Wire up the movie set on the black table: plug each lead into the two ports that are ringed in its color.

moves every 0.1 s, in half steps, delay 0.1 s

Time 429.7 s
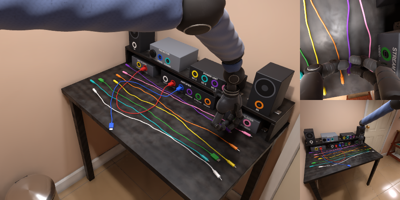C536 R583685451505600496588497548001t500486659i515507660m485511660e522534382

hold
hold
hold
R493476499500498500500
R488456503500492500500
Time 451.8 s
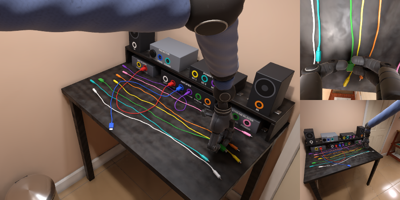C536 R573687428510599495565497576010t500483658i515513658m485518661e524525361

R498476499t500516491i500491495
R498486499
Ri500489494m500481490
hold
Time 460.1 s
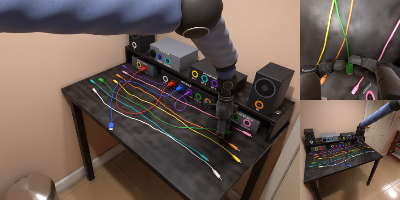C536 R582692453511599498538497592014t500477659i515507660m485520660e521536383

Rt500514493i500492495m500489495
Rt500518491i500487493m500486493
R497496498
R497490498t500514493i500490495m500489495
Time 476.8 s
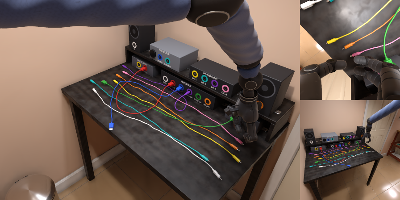C536 R596675432515599501497500600018t500479658i515519660m485520660e524523364

R499498502499536502500
R500498503500536500500
R502498501500538500500
R500500503502538501500
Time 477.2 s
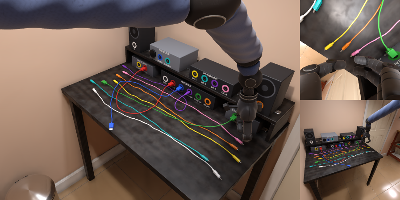C536 R597676433514599497525500597018t500479658i515520660m485520660e523526368

R502500504502536501500
R502500504500536500500
R500500503500536500500
R500500503500534500500
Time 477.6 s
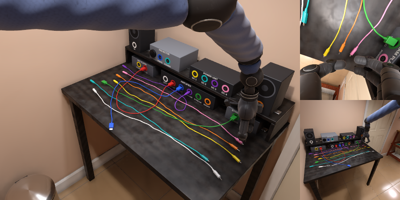C536 R597676434512599494548499588018t500479658i515520660m485520660e523528371

R502498501500528500500
R499498502500520500500
R498498499500514500500
hold
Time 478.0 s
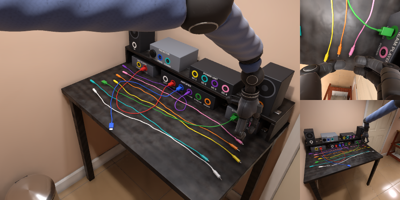C536 R598677435510599492567500574018t500479658i515520660m485520660e523531375

hold
hold
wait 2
R495502503500506500500
R491508508499512502500
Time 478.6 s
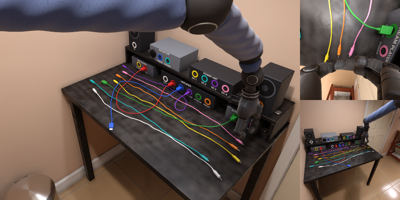C536 R598677435510599491568500573018t500479658i515520660m485520660e523531376

R490514513499518502500
R488520516500524500500
R485528519499526502500
R488532516499526502500
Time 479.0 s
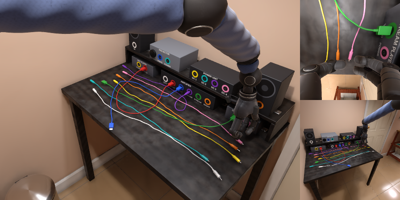C536 R596681438508599490577501564018t500479658i515520660m485520660e522535380

R489532511500518500500
R492530504500510500500
R496522499
R496514499e491526534
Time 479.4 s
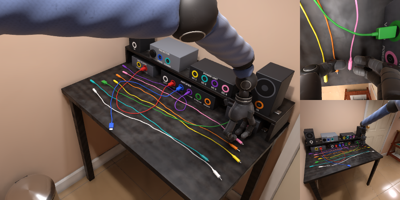C536 R594689440505599488585502552018t500479658i515520660m485520660e520541388

R497506498e490516528
Re493516522
hold
hold
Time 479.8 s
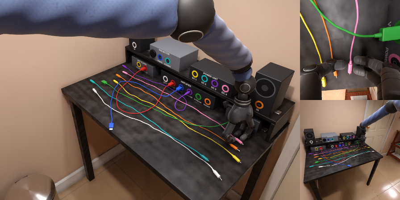C536 R594691441505599488585502552018t500479658i515519659m485520660e520542390

Ri500501501
hold
Ri500501502
Ri500502502
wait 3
R498498496
hold
R499498494i500503502
hold
hold
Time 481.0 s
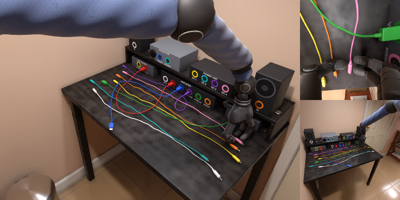C536 R594691441505599488585502552018t500479658i515519660m485520660e520542390

Ri500503503
hold
R498498496500502500500
hold
Ri500504503
Rt500504501i500498502m500496500
Ri500496501m500495500
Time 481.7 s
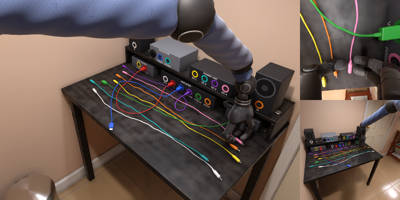C536 R594691441505599489586502551018t500479658i515519660m485520660e520542389

Rt500505500i500495500m500495500
Rt500504500i500495500m500495500
Rt500504500i500495500m500495500
Rt500504500i500496501m500495500
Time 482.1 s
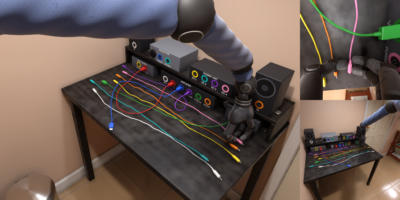C536 R594691440505599488586502551006t500485659i515513660m485514660e520542389

Rt500499500i500496501m500501500
Rt500503497i500498499m500497498
R497498498t500504497i500498499m500496498
R497492498
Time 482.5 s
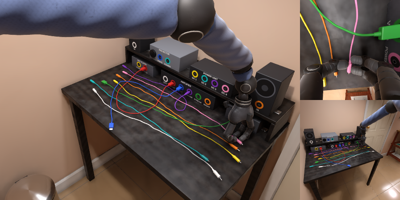C536 R594691440505599488586502551004t500485659i515510660m485513660e520542389

R497482498
R498472496t500504498i500498499m500496498
R498466496i500497498
R497470498
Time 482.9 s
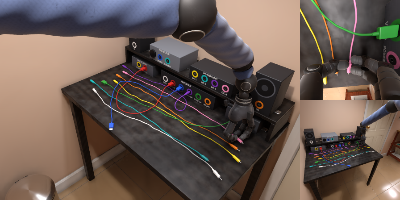C536 R594689440505599488586502551003t500486658i515511660m485512660e520540388

R497476498t500505497m500495497
R497484498
R497492498t500506497i500496498m500494497
hold
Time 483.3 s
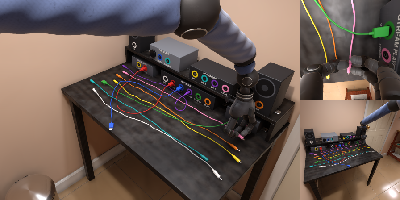C536 R594684440505599488586502551003t500486659i515510660m485512660e521538385

Rt500507496i500495498m500493497
hold
R497496498500498500500t500508495i500495497m500492496
R498496499500492500500
R498496499501486498500t500509495i500494497m500491496
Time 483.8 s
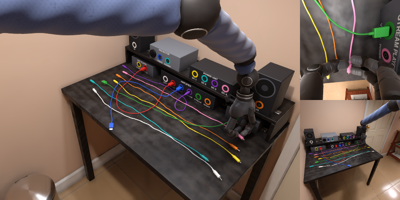C536 R594684440505599488585502552002t500486659i515510660m485512660e521538385

R497496500501478498500
R497494500501472498500t500510494i500493496m500491495
R499494502503468500500
R500494500503464500500t500512493i500492496m500490494
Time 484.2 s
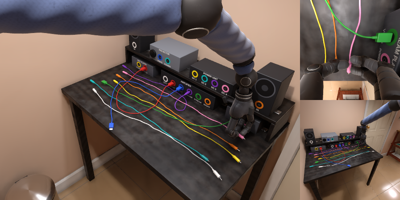C536 R594684441507599490576501565002t500486659i515509659m485512661e521537383

R499496502503464500500
R499496502503464500500
R499494502502464501500t500513492i500491495m500488494
R499494502503464500500
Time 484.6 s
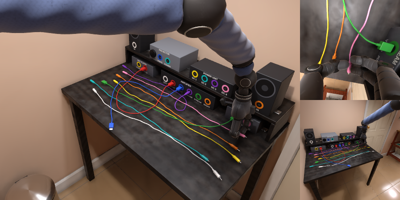C536 R595684442510599494556500583002t500486659i515509659m485512661e522535380

R499494502503464500500
R500494500503464500500t500515491i500490495m500487493
R499496502502464501500
R500496503502466501500t500516490i500489494m500486492
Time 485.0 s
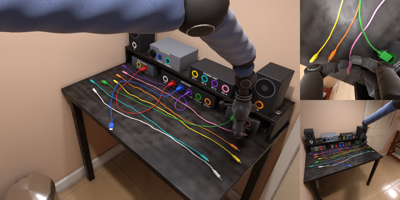C536 R595684443511599498527499596002t500486659i515509660m485512661e522533377

R500494503503466500500
R499494502503464500500t500517489i500488493m500485491
R500494500502464501500
R500496500502464501500
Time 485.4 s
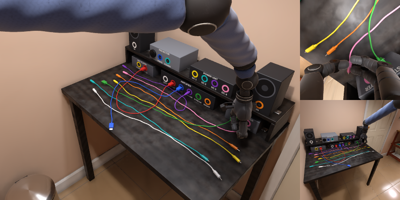C536 R595683444510599503500497600001t500487659i515509660m485512661e523532376

R500496503502464501500t500518488i500487492m500483491
R500494503502464501500
R499494502502464501500
R500494500502464501500t500519486i500486491m500482489
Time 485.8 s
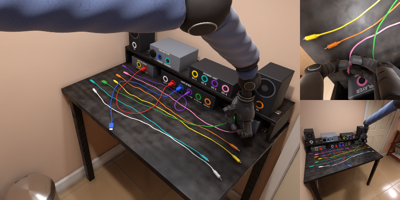C536 R596683445508600506476497597001t500487660i515509660m485512661e523532376

R502494501502464501500
R500494503502466501500
R499496502502466501500t500520486i500485491m500481489
R499496502502464501500
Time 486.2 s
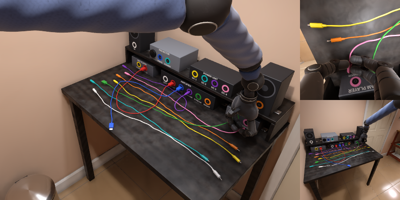C536 R596683446505600509448495585001t500487660i515509660m485512661e523532376

R502494501502468501500t500521485i500484490m500480488
R499494502500474503500
R497496500500482500500t500522484i500483490
R498496499500488500500
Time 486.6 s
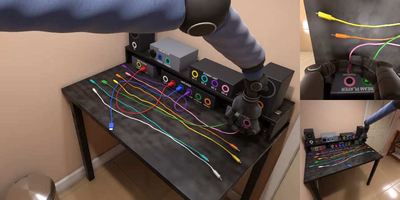C536 R596683446501600510431494572001t500487660i515509660m485512661e522533377

R498496499500492500500t500523483i500483489m500479487
Rt500522484
Rt500519487i500486491m500482490
R497496498500500500500
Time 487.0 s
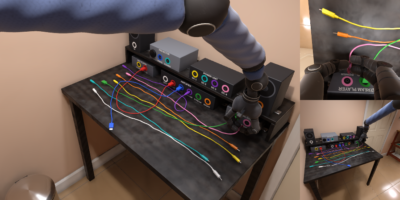C536 R597683447501600510427494568001t500487660i515508660m485512661e522533378

hold
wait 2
R505494504
R511494509503502500500
R511496511
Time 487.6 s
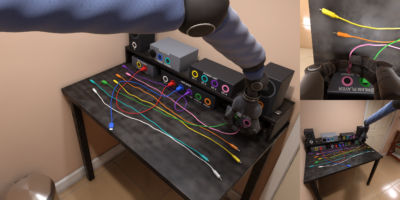C536 R597683448501599510427494568001t500487660i515508660m485512662e522534379

R511494509501502498500
R510494510501504498500
R511494509
R505498507
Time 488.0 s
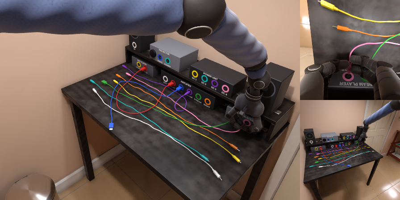C536 R600682450501599511428493569001t500487660i515508660m485512662e522536381

R503500502501500498500
R500500500
R498500499
R498498499
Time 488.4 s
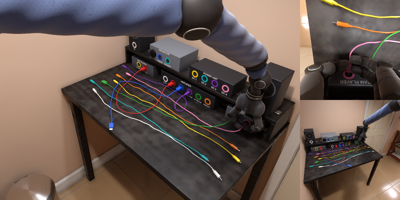C536 R602683451502599511428493569001t500487660i515508660m485512662e521537383

R498498499
R500498500
R500496500
R502494501
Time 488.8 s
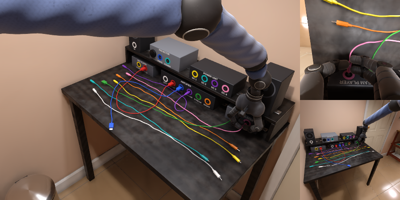C536 R602684452502599511428493569001t500487660i515508660m485512662e521538384

R503494502t500520486i500485491m500482489
Rt500522483i500483489m500480487
Rt500524482i500482488m500478486
Rt500525481i500481487m500477485
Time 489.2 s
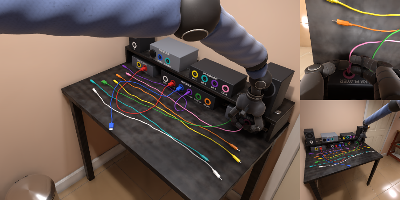C536 R602684452502599511428493569001t500487660i515508660m485512662e521539384

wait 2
R503494502
R505494507
R507496508
R508496509
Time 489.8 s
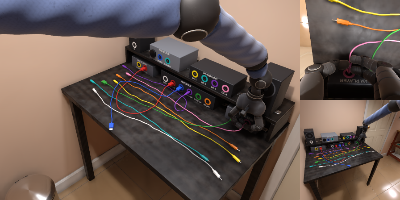C536 R603684452502599511428493569001t500487660i515509660m485512662e521539385

R511496509
R511496509e489524540
R511494509e489524537
R513494513
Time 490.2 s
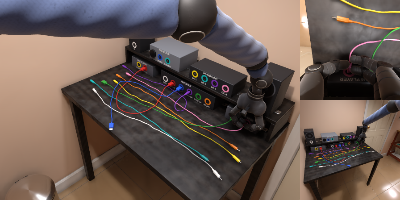C536 R604684453501599511428493569001t500487660i515509660m485512662e520541388

R516494512
hold
R513494510
R509494507
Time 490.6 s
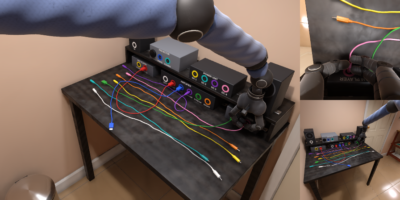C536 R604684453501599511428493569001t500487660i515509660m485512662e520541388

R505494504
R502494501
R500494500
R500494500
